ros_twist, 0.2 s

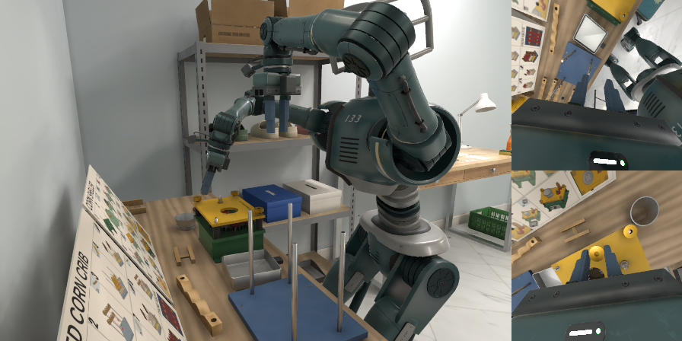R 501 -135 182, 34 -1 -94, -1 -100 0, 26. L 330 100 384, 1 0 -100, -86 -50 -1, 30. Base. Camera 508 849 455, -16 -96 -22, -99 17 -2

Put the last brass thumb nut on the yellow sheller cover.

right_twist: {linear: {x: -0.056, y: 0.232, z: 0.001}, angular: {x: 0.00, y: 0.00, z: 0.00}}
right_gripper: {position: 0.000}
left_twist: {linear: {x: 0.000, y: 0.000, z: 0.000}, angular: {x: 0.00, y: 0.00, z: 0.00}}
left_gripper: {position: 0.030}
cmd_vel: {linear: {x: 0.000, y: 0.000}, angular: {z: 0.00}}
